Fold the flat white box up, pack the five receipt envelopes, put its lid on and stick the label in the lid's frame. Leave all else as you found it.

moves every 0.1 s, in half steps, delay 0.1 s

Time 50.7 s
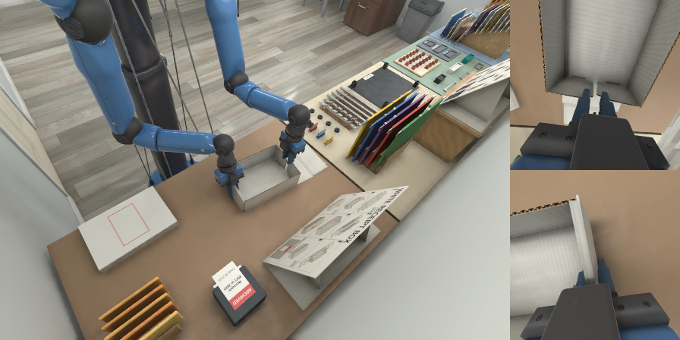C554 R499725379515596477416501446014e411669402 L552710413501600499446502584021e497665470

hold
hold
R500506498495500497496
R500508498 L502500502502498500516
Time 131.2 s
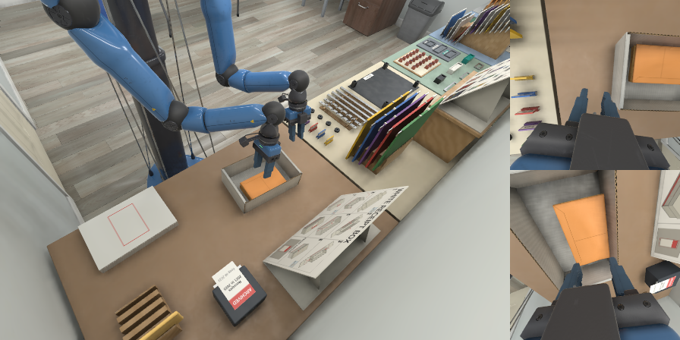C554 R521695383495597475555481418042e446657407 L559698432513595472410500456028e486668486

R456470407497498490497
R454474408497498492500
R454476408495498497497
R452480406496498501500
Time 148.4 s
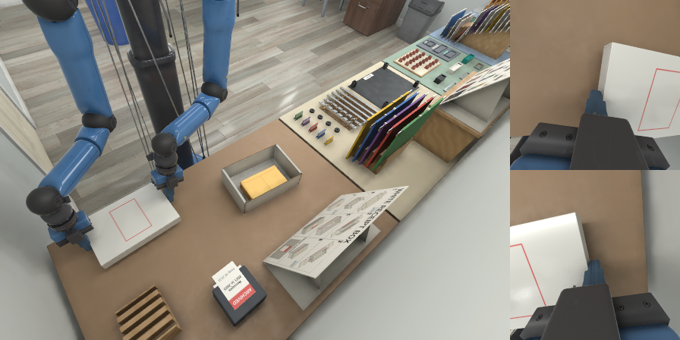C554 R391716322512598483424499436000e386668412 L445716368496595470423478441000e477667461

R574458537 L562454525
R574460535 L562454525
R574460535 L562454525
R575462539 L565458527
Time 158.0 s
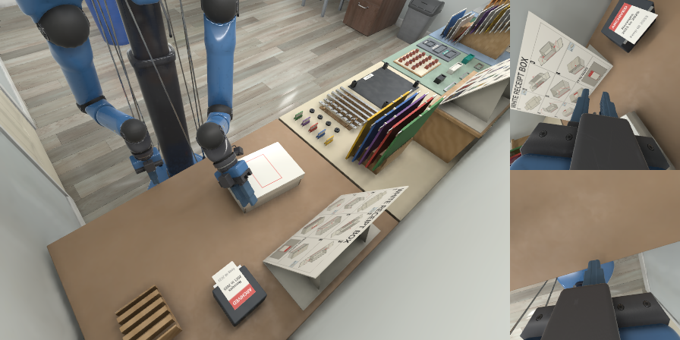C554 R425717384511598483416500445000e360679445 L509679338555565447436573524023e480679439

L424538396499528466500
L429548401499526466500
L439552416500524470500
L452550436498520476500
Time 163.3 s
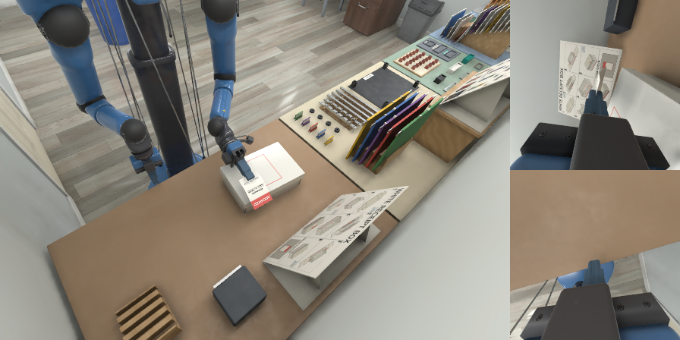C554 R425717384511598483416500445000e360679445 L515690377555521419488598517000e481680504

L522500596500504498500
L521500588500502500500
L517500574500502500500
L508498543
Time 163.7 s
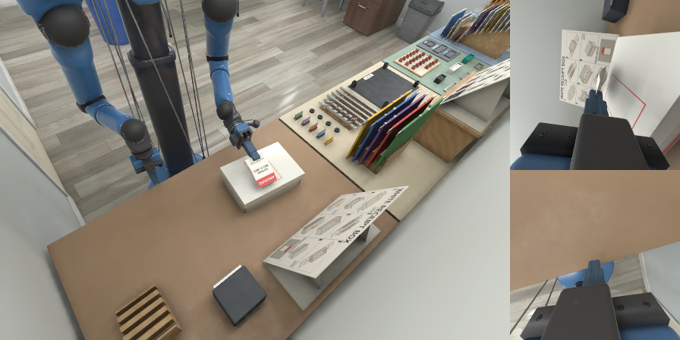C554 R425717384511598483416500445000e360679445 L520690400553521418488598518000e464666525

L504498514
hold
hold
L500520502
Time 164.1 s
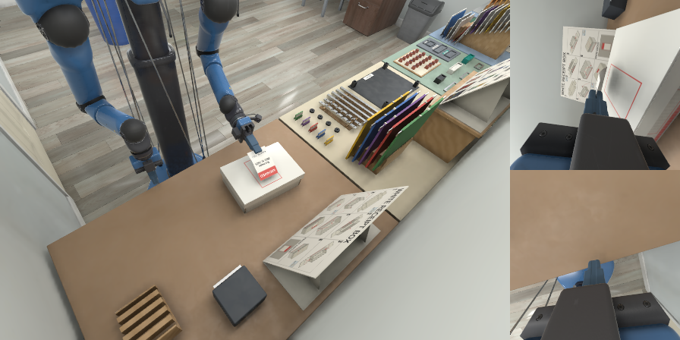C554 R425717384511598483416500445000e360679445 L520690404553521418489598518000e461665526

L501540504502498502500
L501544504505496503500
L500538502509496507500
L500532500514498510500
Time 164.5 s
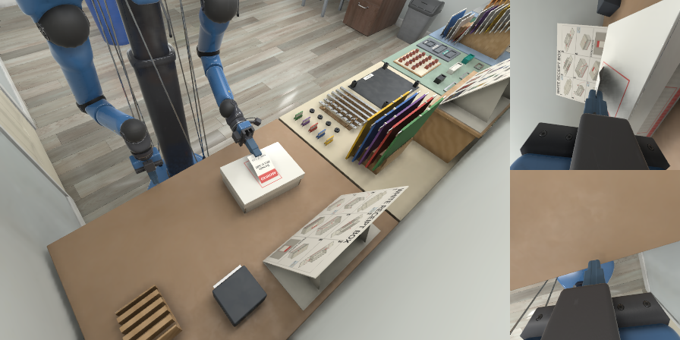C554 R425717384511598483416500445000e360679445 L521698404554524419487597520000e463666525

L500528500516500510514
L498514500511502506500
L498498500
L498496502
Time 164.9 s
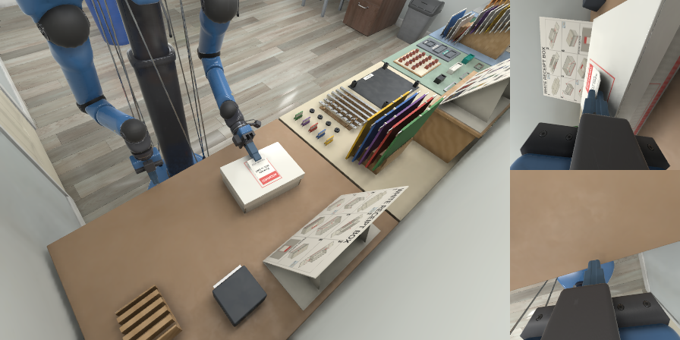C554 R425717384511598483416500445000e360679445 L521702404552533421482594528013e462667523

L499496504
hold
hold
hold
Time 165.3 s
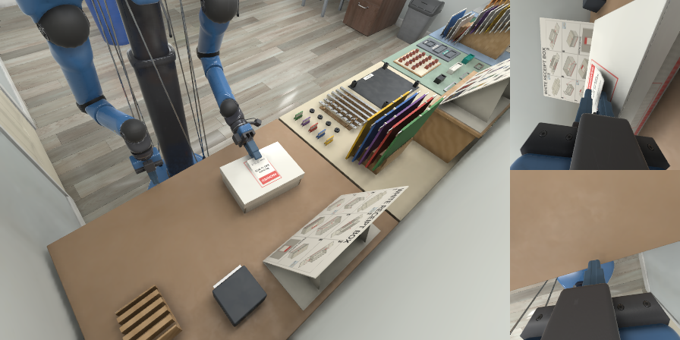C554 R425717384511598483416500445000e360679445 L521701405552534422481594528014e461667524

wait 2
L500498498
hold
L498498500
hold
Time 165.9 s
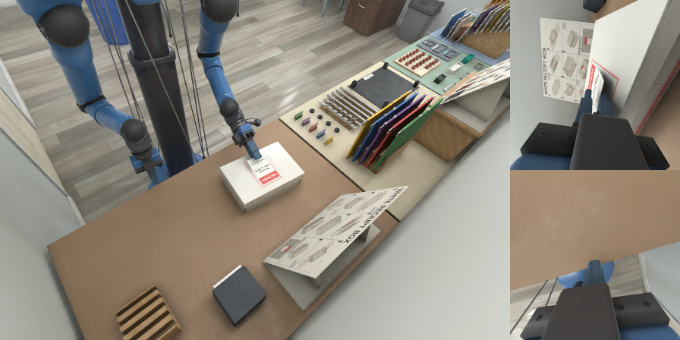C554 R425717384511598483416500445000e360679445 L520701404552534422481594528014e462667524

hold
hold
L490498516
L480496531502498502496
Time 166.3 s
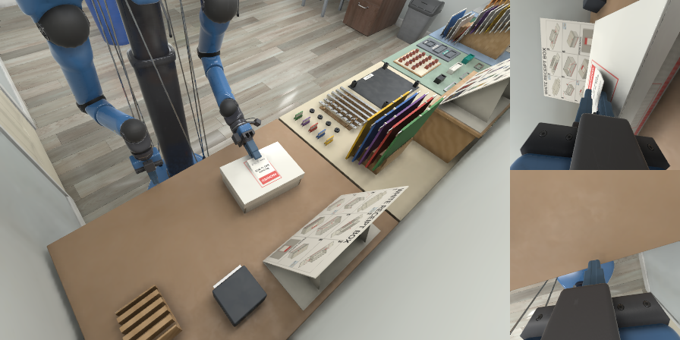C554 R425717384511598483416500445000e360679445 L520701405552534422481594528014e462666526

L482496529509498507500
L492496515516500512493
L500496502525500517500
L503494491529500518493
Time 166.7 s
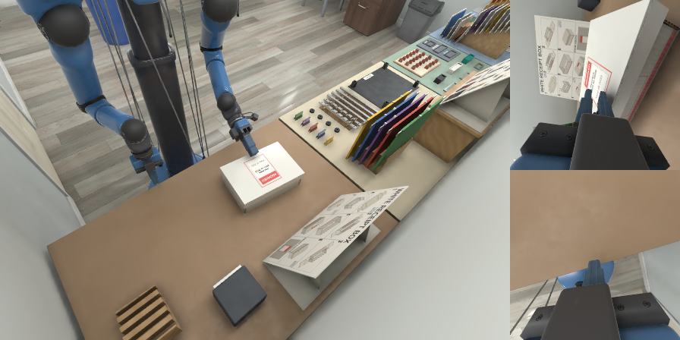C554 R425717384511598483416500445000e360679445 L517700410550544426475590536005e462664528

L504496487529502520500
L506500487527502520500
L511506480518500513500
L515516478509500505500
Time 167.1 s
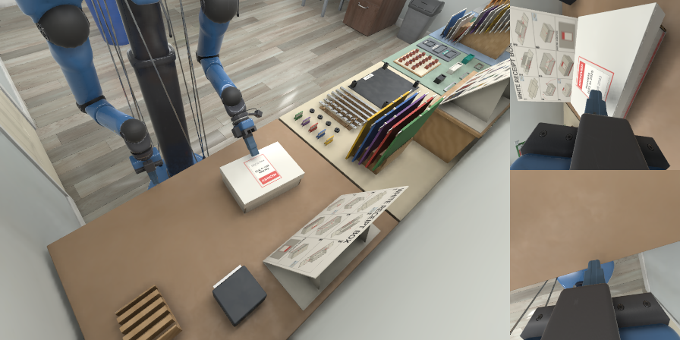C554 R425717384511598483416500445000e360679445 L518699407542565436464576554000e462672516

L510526484
L503528495
L500518500
L500508502
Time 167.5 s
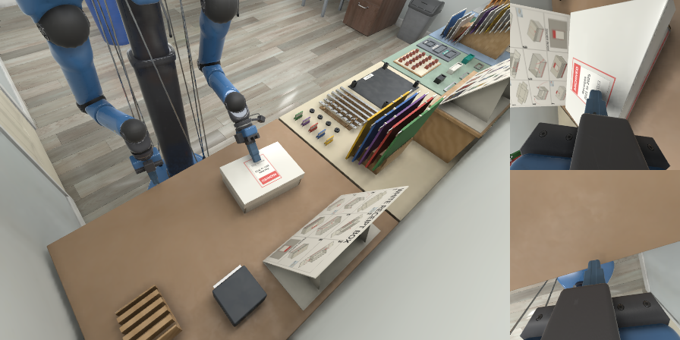C554 R425717384511598483416500445000e360679445 L520704404541566437463575555000e463673513

L500500502
L502492500
L513490482
L522494468
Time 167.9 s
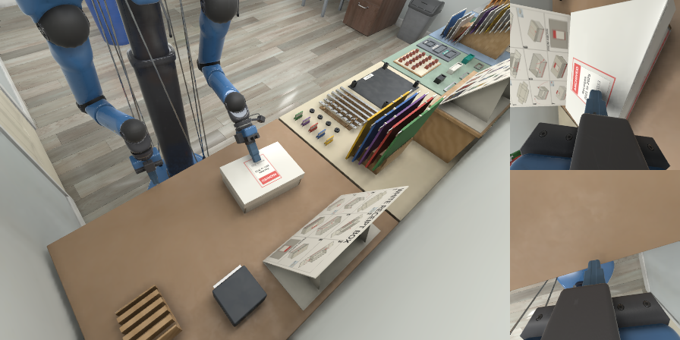C554 R425717384511598483416500445000e360679445 L521703404541567438463575556000e463675511

L515508478
L505518491
hold
hold
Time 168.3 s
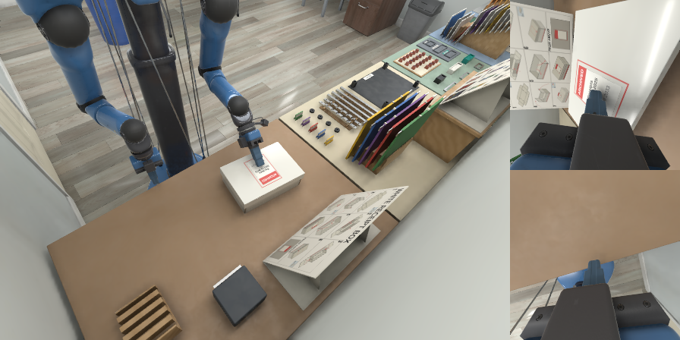C554 R425717384511598483416500445000e360679445 L523704400542566438463575555000e465677507

L500500502
L502492498
L511490482
L520496469
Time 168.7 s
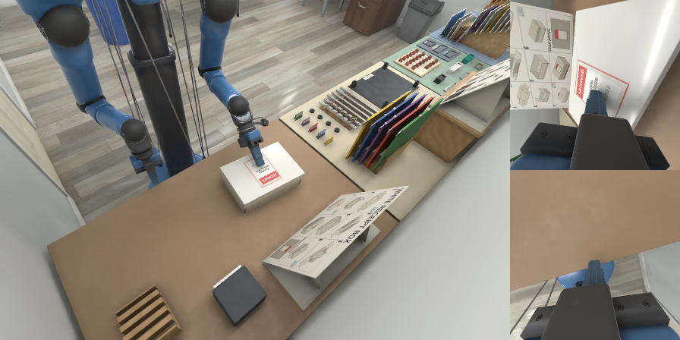C554 R425717384511598483416500445000e360679445 L524703399541567438463575555000e465678505

L517508475
L507516491
L500512500
hold
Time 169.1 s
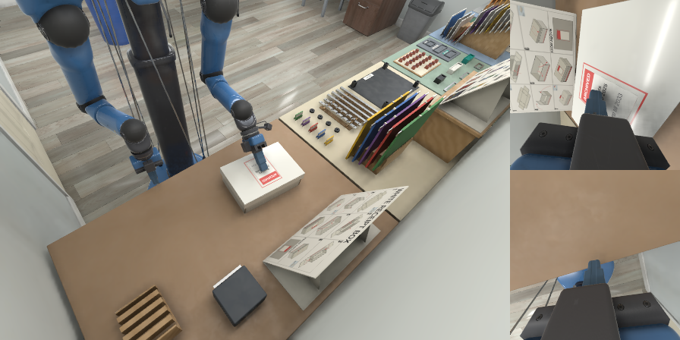C554 R425717384511598483416500445000e360679445 L527704395542566437463575555000e467679502

L499500504
L500492500
L511490482
L522496468
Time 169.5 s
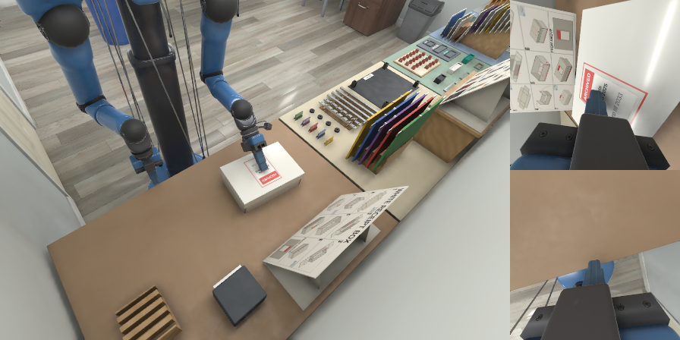C554 R425717384511598483416500445000e360679445 L527703394541566438463575555000e468680499

L517508475
L505516491
L500512500
L498508502
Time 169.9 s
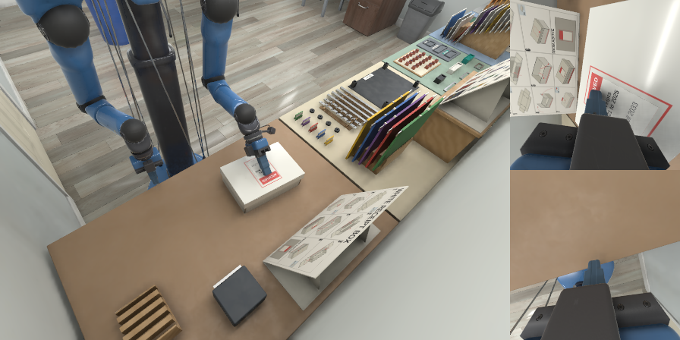C554 R425717384511598483416500445000e360679445 L530704390542566437463575555000e469681496

L498500502
L500492500
L511490482
L522496468
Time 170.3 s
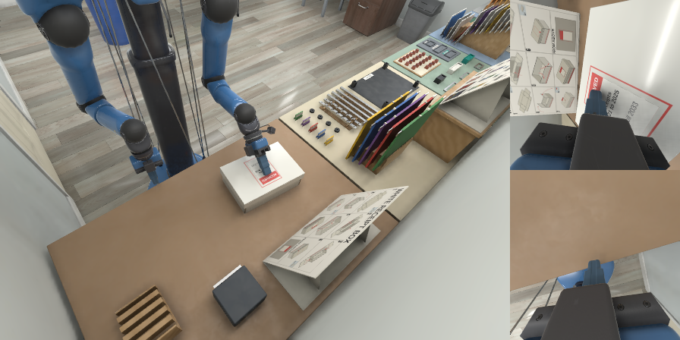C554 R425717384511598483416500445000e360679445 L530703389541567438463575555000e470682494

L517508477
L505516491
L500512500
L498508502
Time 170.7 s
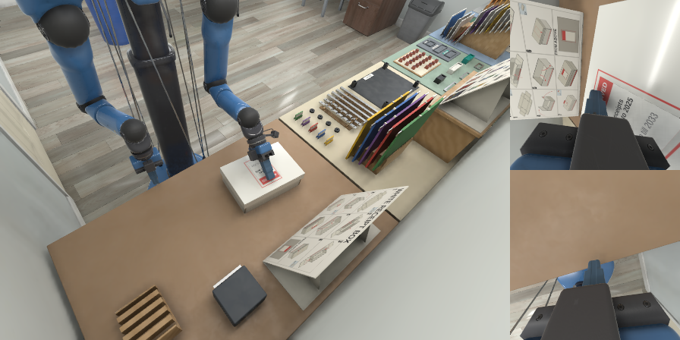C554 R425717384511598483416500445000e360679445 L533704385542566438463575555000e472683491

L498500502
L498492502
L500492500
L500494500
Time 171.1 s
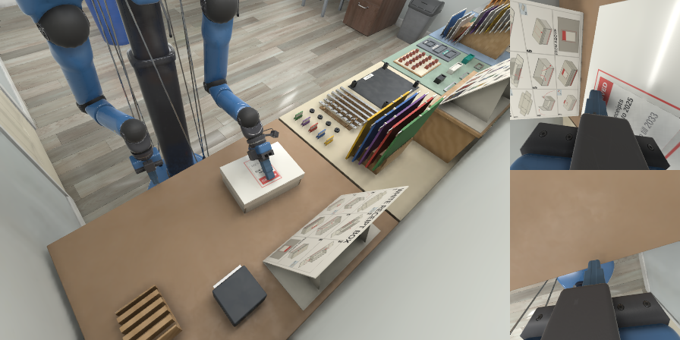C554 R425717384511598483416500445000e360679445 L533703385541567438463575555000e472683490

hold
hold
R500500500500500500540 L497466507498500500510
R500500500500500500540 L494432511495500497540
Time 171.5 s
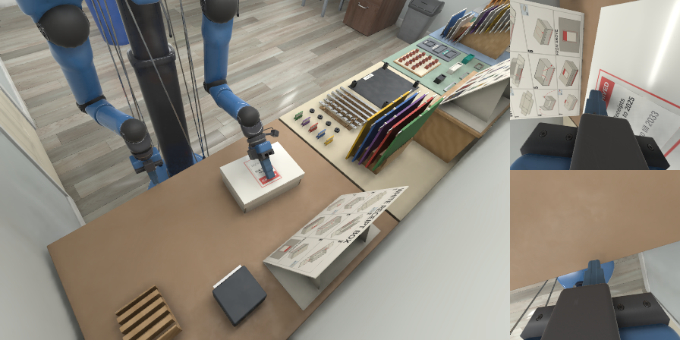C554 R425717384511598483416500445000e360679445 L533702386541567438463575555000e472683490

R500500500500500500540 L495412507484500490540
R500500500500500500540 L500406498474500486540
R500500500500500500540 L501408496471500484540
R500500500500500500540 L502418498473500484540
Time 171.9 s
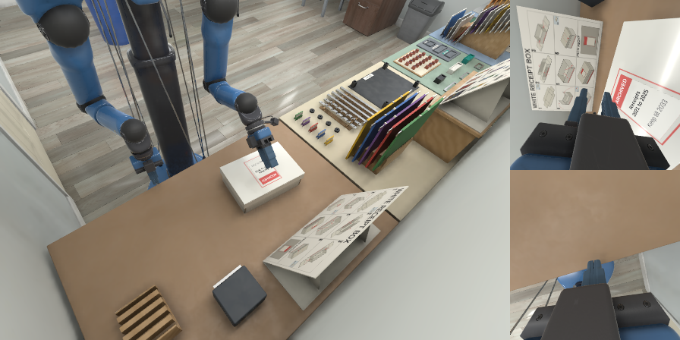C554 R425717384511598483416500445015e360679445 L532682386546554429469584544044e471682493

R500500500500500500540 L502450498484500490529
R500500500500500500540 L502484498
R500500500500500500529 L500498498498500498500
hold
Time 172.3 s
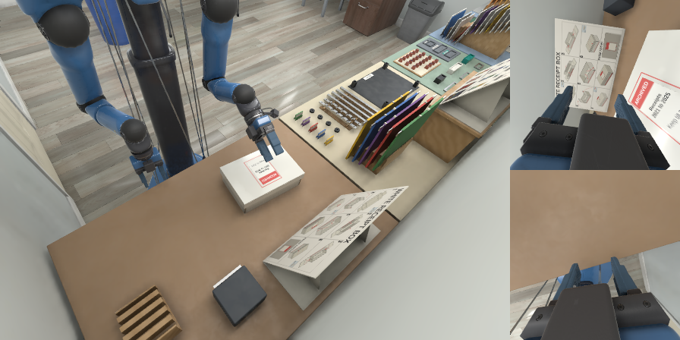C554 R425718384511598483416500446072e360679445 L532673386549544425474590536080e470682494

L500502502500500500500
hold
L500500500
hold
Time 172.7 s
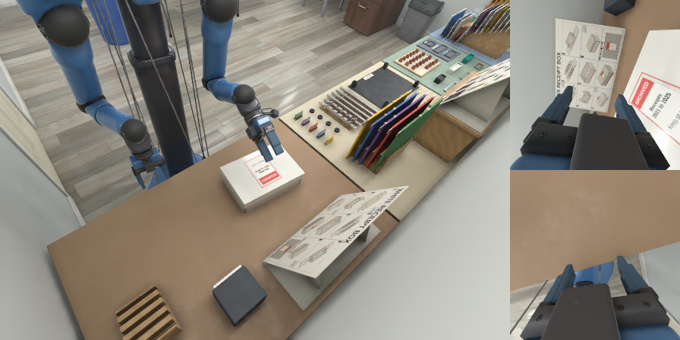C554 R425718384511598483416500445080e360679445 L532674386549544425475590536080e470682494

hold
hold
hold
hold
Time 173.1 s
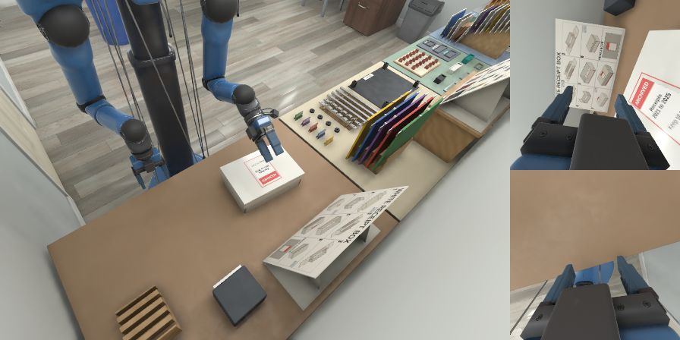C554 R425718384511598483416500445080e360679445 L532674386549544425475590536080e470682494

hold
hold
hold
hold
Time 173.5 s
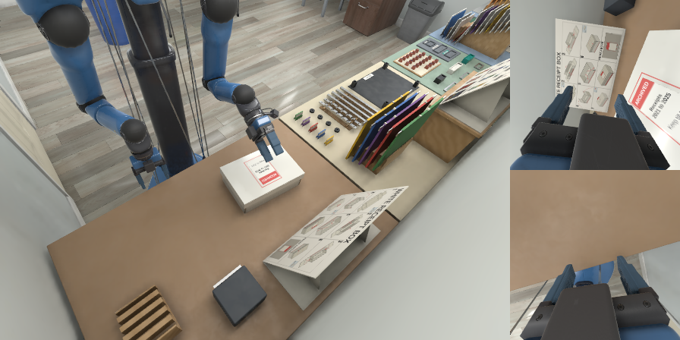C554 R425718384511598483416500445080e360679445 L532674386549544425475590536080e470682494

done
